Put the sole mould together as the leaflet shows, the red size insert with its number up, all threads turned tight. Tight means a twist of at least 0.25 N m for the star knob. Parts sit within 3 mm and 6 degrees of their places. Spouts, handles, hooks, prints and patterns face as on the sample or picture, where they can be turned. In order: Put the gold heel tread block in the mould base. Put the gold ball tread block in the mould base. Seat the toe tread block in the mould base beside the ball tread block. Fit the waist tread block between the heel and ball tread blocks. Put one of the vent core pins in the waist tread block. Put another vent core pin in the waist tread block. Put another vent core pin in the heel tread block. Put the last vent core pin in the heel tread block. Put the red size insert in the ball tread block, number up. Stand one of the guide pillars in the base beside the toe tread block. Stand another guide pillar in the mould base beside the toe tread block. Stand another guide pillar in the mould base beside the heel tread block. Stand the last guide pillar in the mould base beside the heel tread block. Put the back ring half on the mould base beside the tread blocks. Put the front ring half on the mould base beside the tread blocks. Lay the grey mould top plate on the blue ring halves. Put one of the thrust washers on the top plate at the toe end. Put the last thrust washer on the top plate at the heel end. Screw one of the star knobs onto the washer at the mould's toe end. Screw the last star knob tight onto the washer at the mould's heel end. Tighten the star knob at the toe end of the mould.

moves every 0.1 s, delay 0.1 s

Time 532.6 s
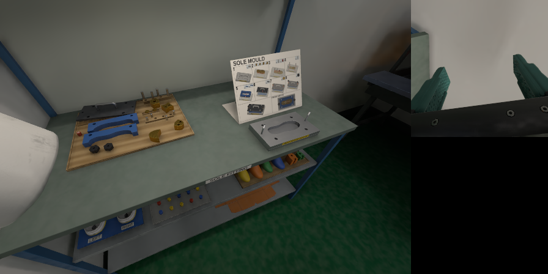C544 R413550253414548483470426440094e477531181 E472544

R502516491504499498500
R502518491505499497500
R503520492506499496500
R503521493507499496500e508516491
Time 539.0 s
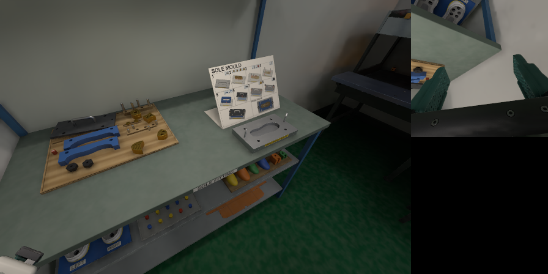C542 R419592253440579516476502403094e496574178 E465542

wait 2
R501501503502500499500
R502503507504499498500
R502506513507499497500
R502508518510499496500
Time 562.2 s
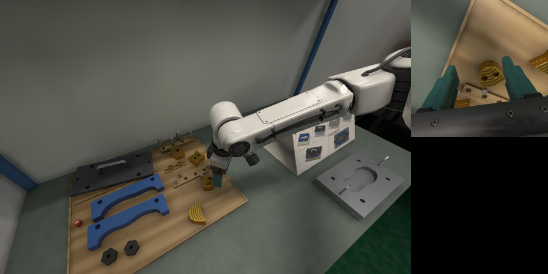C542 R513619328501600500467500406064e595528318 E465542

R480500501501488501500
R491500501501494500500
R497500500500498500500
R500500500
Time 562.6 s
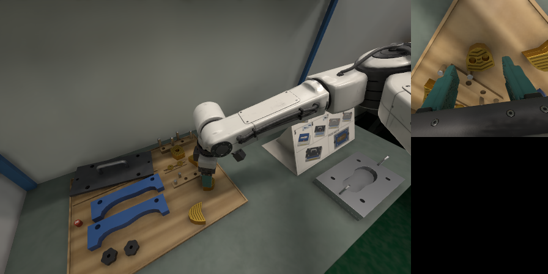C542 R505619329500600500483500401064e586530321 E465542

hold
R500501500
R502506500500499500500e500502500
R502512500e500505501
R502515500500499500500e499508501
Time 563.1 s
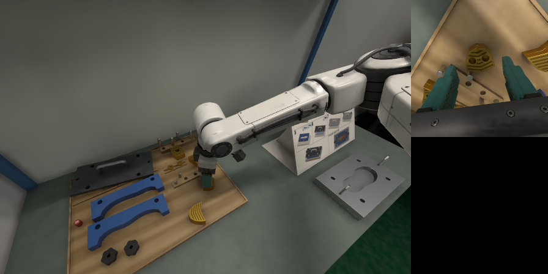C542 R506620329500600500484500401064e585531321 E465542

R501516500500499500500
R501514500
R501510499500499500460
R500506499500500500460
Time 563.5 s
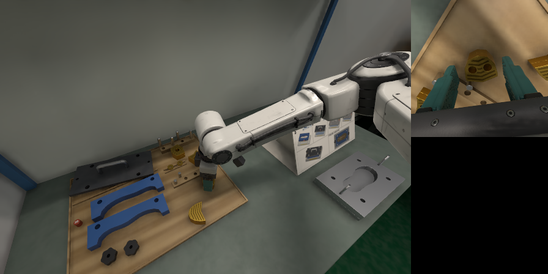C542 R506626329500600500485500401064e585534321 E465542

R500502500500500500460
hold
R500499500500500500460
R500499500500500500460
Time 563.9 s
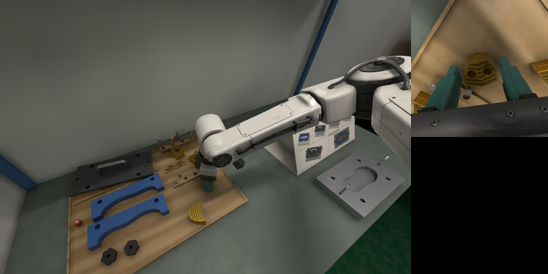C542 R506628329500600500485500401053e585535321 E465542

R500499500500500500490
R500499500500500500490
R500498500500500500490
R500491500
R502483500501502500500
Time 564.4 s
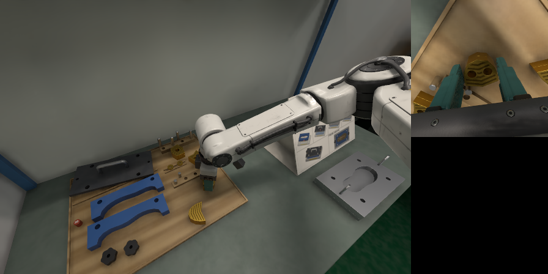C542 R506628329500600499485500401049e585535321 E465542

R510479500501507500500
R521479499500513500500
R531483499500519501500e530485488
R538489498500523500500
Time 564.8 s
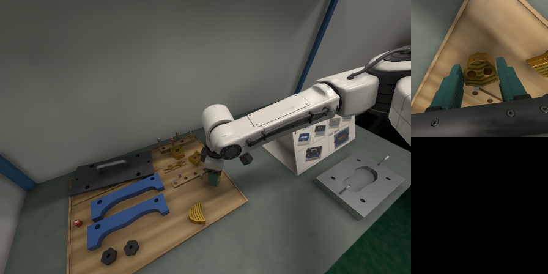C542 R512619329500600500471500404049e590530319 E465542

R542493498499526500500
R543495499500527500500
R544497500500527500500
R544497500500526500500e535497475
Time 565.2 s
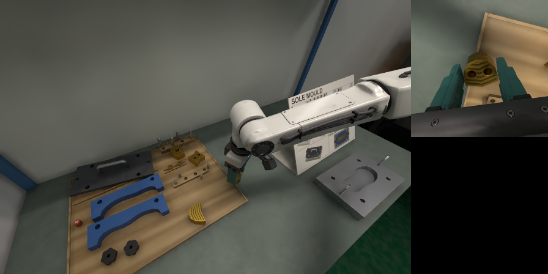C542 R530617328500600500437500422049e607527312 E465542

R545497501500526500500e534495473
R546496503500526500500e533495471
R547496504500527500500e531494470
R547496504500527500500e529494469
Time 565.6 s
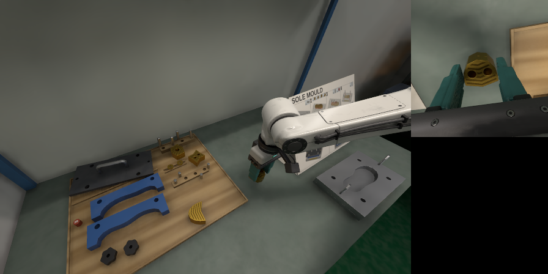C542 R550616329500600500412500453049e622525300 E465542

R547497505500526500500e525495470
R548497506500526500500e525496468
R548496505500527500500e523496468
R548496504500527500500e519495470
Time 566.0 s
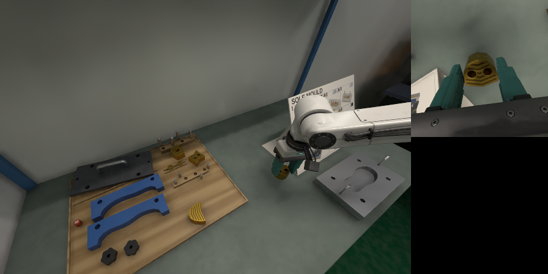C542 R573615332500600500400500496049e636524283 E465542

R548495504500526500500e516495471
R548494502500526499500e515495471
R547492500500527499500e513494472
R546492499500527500500e512494472
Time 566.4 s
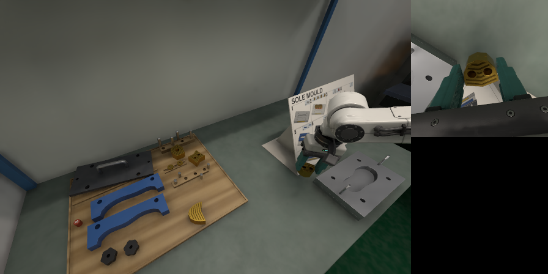C542 R591614333500600500405500531049e642522273 E465542

R545492495500526500500e511493471
R545490492500526500500e510490469
R544488488500526500500e508491470
R543488486500526499500e507491470
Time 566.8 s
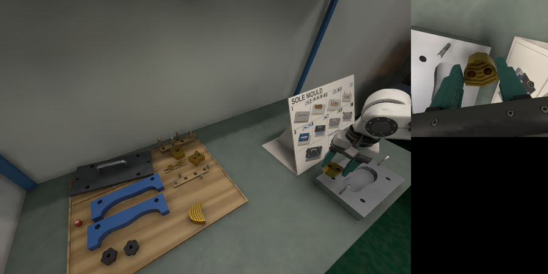C542 R611610330499600500424500565049e646519261 E465542

R537494486500523499500e506495473
R531502487500520500500e505501478
R521509492500513500500e503506489
R511512496500506500500e502506495
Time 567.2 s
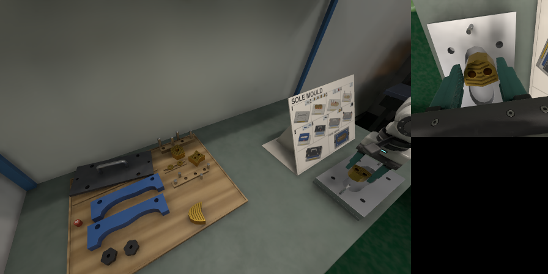C542 R626609325500600500449500586049e649518249 E465542

R503508498
R501501499501501499500
hold
R500498500500500500500
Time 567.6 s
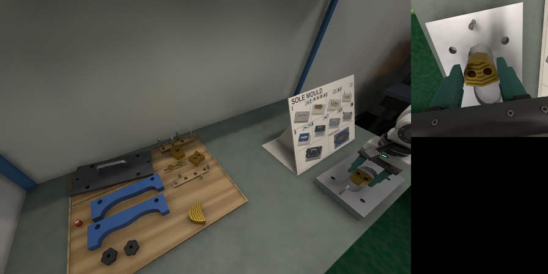C542 R628613324500600500452500588049e650520248 E465542

hold
hold
R500505500
R500511501
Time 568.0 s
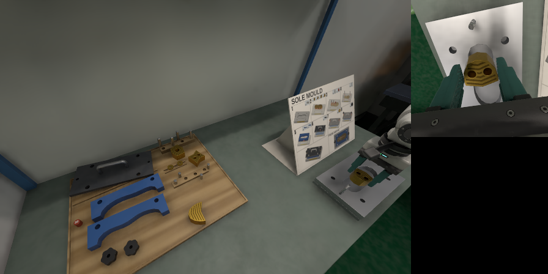C542 R628613324500600500452500588049e650520248 E465542

R499513501
R499510500
R500508500
R500506500
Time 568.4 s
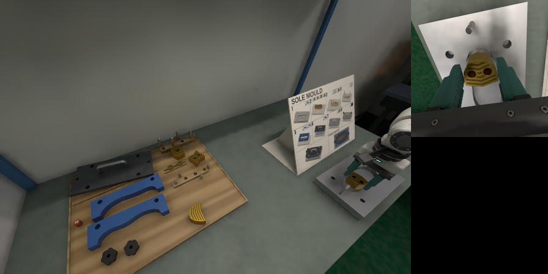C542 R627618324500600500452500588049e650524249 E465542

R499508500
R500510500
R500511500
R500510500e499505505
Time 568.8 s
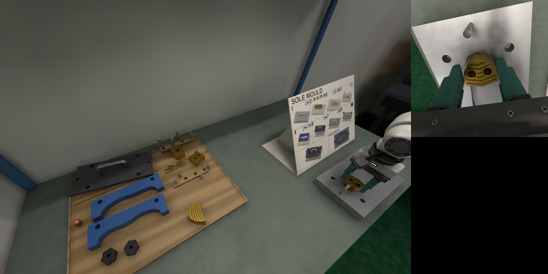C542 R627623324500600500452500588049e650527249 E465542

R499508500
R500506500
hold
hold
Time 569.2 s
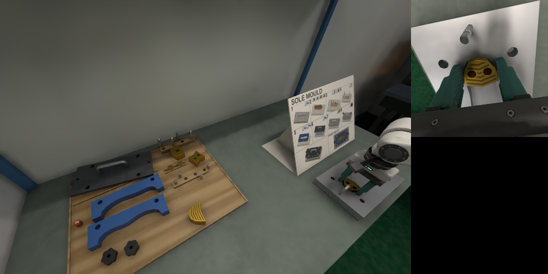C542 R627627324500600500452500588049e650530251 E465542

R500500500500500501510
hold
hold
hold
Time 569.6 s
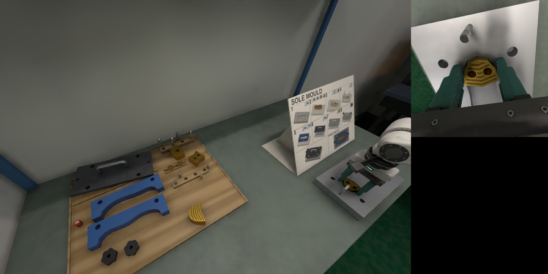C542 R627627324499600500452500588049e650530250 E465542

hold
R500500499
R500499499500500500510
R499492500500499500500
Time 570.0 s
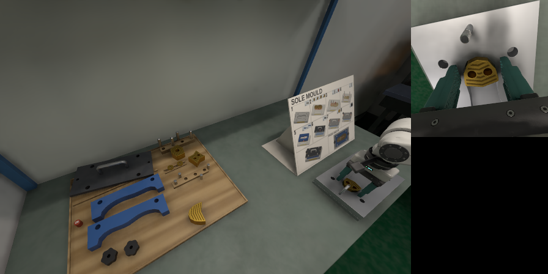C542 R627627324499600500452499588063e650530250 E465542

R496483502500496500500
R487478507500487500500
R477477512499477500500
R469478516499468499500e492483525
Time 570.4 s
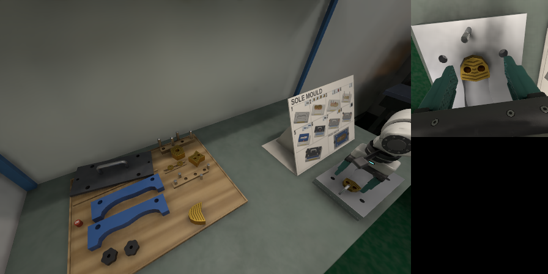C542 R623620326499600500441499581069e650526251 E465542

R464480519500463500500e490485529
R462483519500461500500e489490530
R463485519500461500500e488492530
R462488518500461500500e487494530
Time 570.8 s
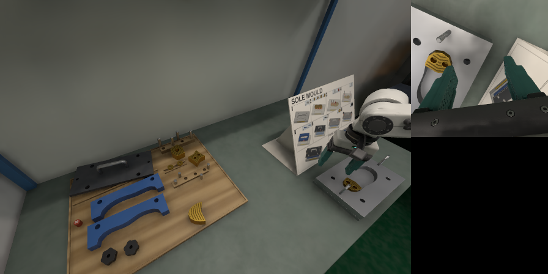C542 R608611334500600500407500538069e646520262 E465542

R461489518500461500500e486496530
R459491516500462500500e485499530
R459494514500462500500e484499529
R458496513500461501500e483501529
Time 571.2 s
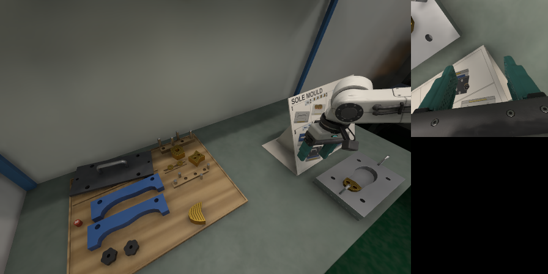C542 R591607341501600500402501481069e640518275 E465542

R457497512500461501500e481500529
R456498511500461500500
R456499510500461500500
R455501509500461500500
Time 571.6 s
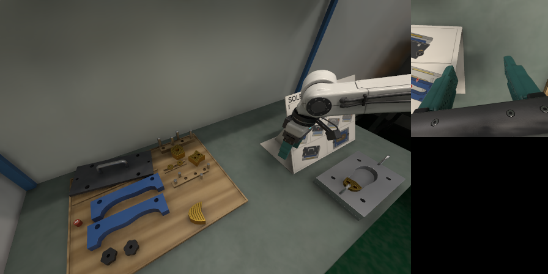C542 R572606347500600500429500430069e632518288 E465542

R455502509500462500500e474505529
R454503508500462500500e471504529
R454504507500461500500e472505526
R454505507500461501500e470506525
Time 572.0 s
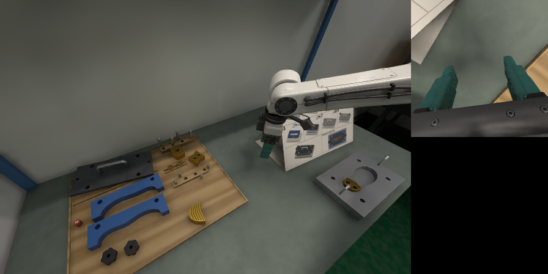C542 R553607350501600500479500402069e620520301 E465542

R453504507500461501500
R453504507501461500500
R454504507501461500500
R455504507500462500500e462505520
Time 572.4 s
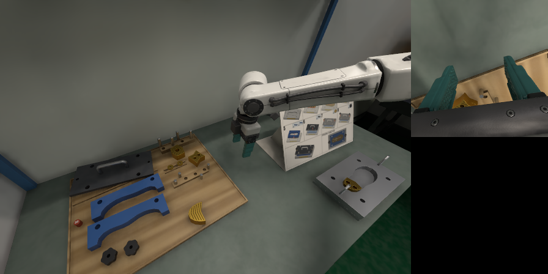C542 R533609353500600500537500407069e606524312 E465542

R455503507500462500500
R455502507500461500500
R455502507500461500500
R455503508500461501500e460507512
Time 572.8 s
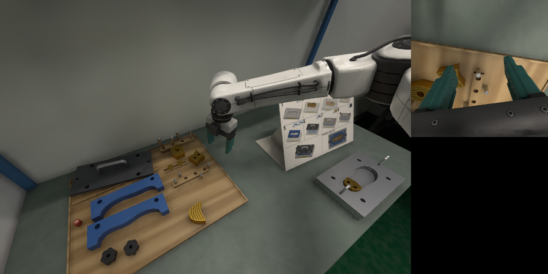C542 R513610356501600500582499442069e589526320 E465542

R457502509500461501500e459504510
R458500510501461500500
R458500510501461500500
R459500510500461500500
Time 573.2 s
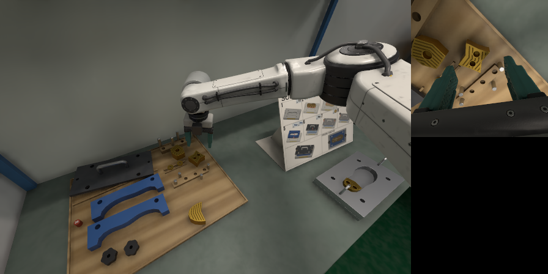C542 R492612361500600500600500504069e567531325 E465542

R460501511500462500500e458507501
R462506510500464501500e459507499
R466510509501467501500
R477514506501477500500
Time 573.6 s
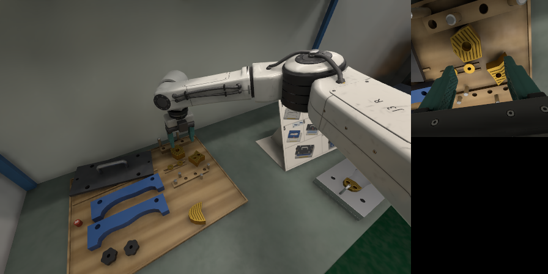C542 R477613365500600499587500549069e553533325 E465542

R487515503501487500500
R495510502
R499503500500499500500
hold
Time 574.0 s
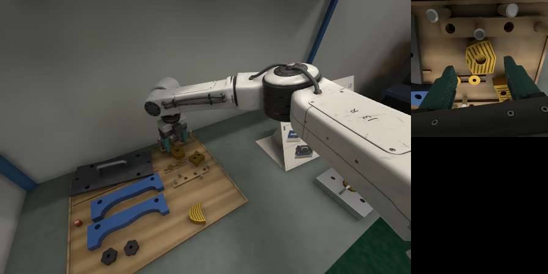C542 R472619366500600500577500564069e544538324 E465542

hold
hold
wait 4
R501506501500501500500
R501513501
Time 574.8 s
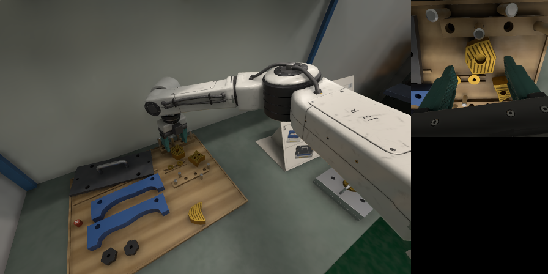C542 R472619366500600500577500563069e544538324 E465542

R500517501500501500500
R500516501
R500514500500501500500
R500511499500501500460
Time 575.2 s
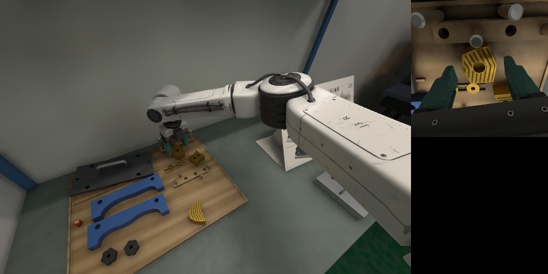C542 R473626366500600500578500562069e543544323 E465542

R500506499500500500460
R500501500500500500460
hold
R500499500500500500460
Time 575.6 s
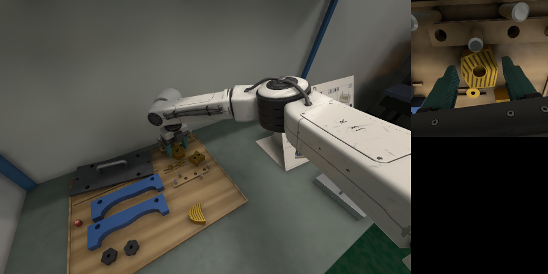C542 R473628366500600500579500562055e542545323 E465542

R500500500500500500460
R500500500500500500490
R500500500500500500490
R500498500500500500490e501495500
R500491500
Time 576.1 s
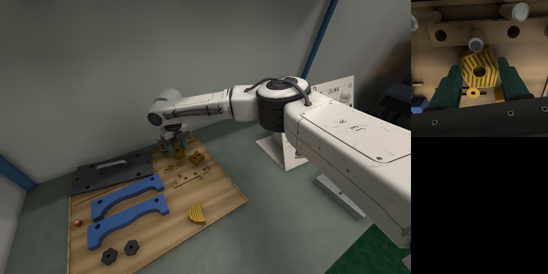C542 R473628366500600500579500562053e542545323 E465542

R502482499500501500500
R508471497501505501500
R517465494501510501500
R529468490500517500500e537476505
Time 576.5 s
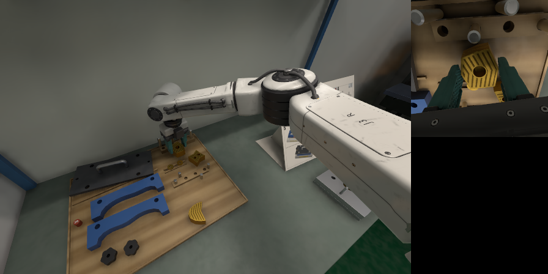C542 R474621365500600500580500559053e546540324 E465542

R538477485499523500500e545476503
R544487482499526500500
R546493482500527500500
R546497482500527500500
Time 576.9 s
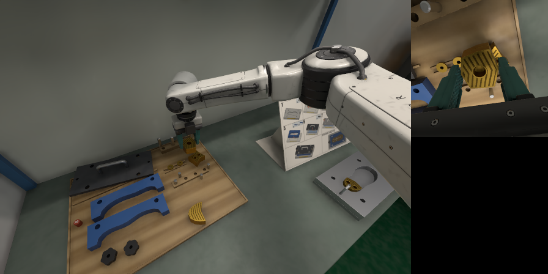C542 R489612360500600500595500532053e565531325 E465542

R546499483499528500500e546491491
R547499484499528500500e543490489
R548499484500527500500
R549498485500527500500
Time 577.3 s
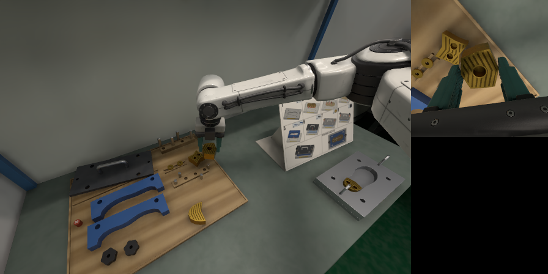C542 R509612353500600500600500491053e585528321 E465542

R549497486499527500500
R550497487499527499500
R550497487500527499500e541493476
R551497488500527500500e540492473
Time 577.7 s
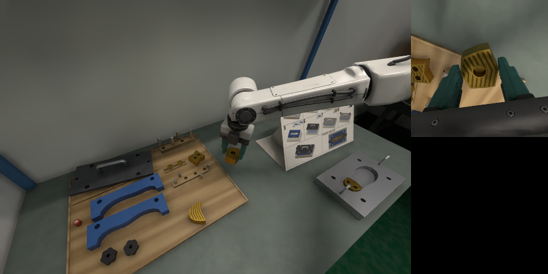C542 R530611347500600500588500453053e605526313 E465542

R552497489500527500500e539492470
R553496490500527500500e538493467
R553495490500527500500e536493465
R553496491500527500500e533493464
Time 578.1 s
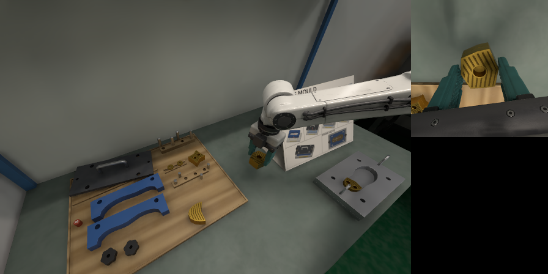C542 R552611342500600500562500422053e622523300 E465542

R553497491500527500500e529495464
R553497492500527500500e526495464
R552497492499527500500e522495466
R552498493499527500500e519495467
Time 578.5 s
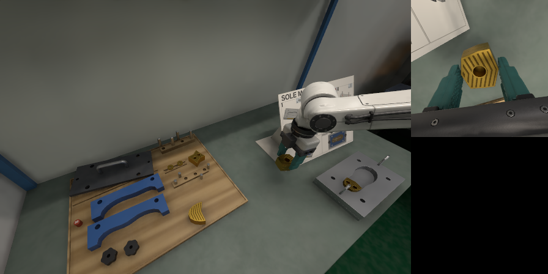C542 R575610338500600500526500403053e635521284 E465542

R552499494500527500500e517497467
R552499495500527499500e516498467
R552500495500527499500e512499472
R552501497500527500500e510501475
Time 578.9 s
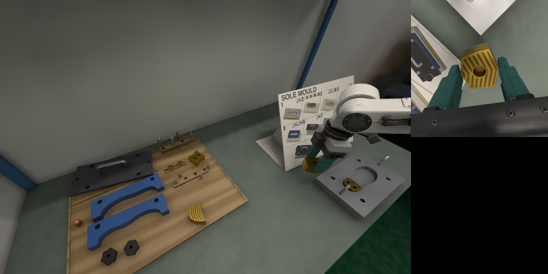C542 R598610336500600500485500401053e643520269 E465542

R551502498500527500500e509502476
R551503499500527500500e507503480
R551504499500527499500e505503485
R550504499500527499500e504504488
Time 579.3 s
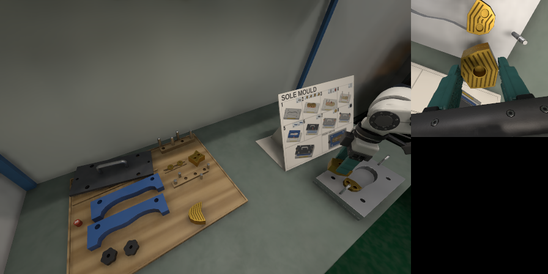C542 R620612335500600500447500415053e647521259 E465542

R548504500500526500500e503505491
R542504501500522500500e502505494
R533503501500518500500e501504498
R522501501500512499500
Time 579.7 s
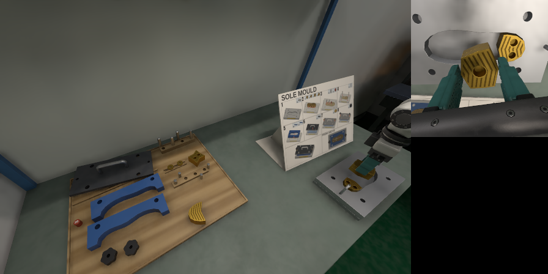C542 R640614335500600500419499441053e648524255 E465542

R513500501500507499500
R506499501
R502498500501501500500
hold
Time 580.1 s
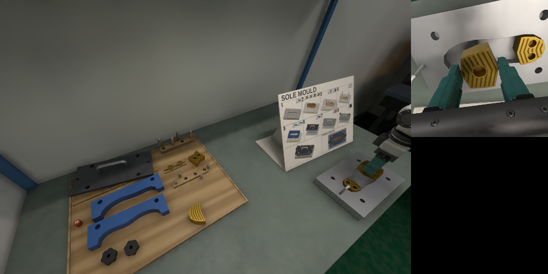C542 R647616335500600499412500452053e649525255 E465542

R499498500500500500500
hold
R499503500
R499507499
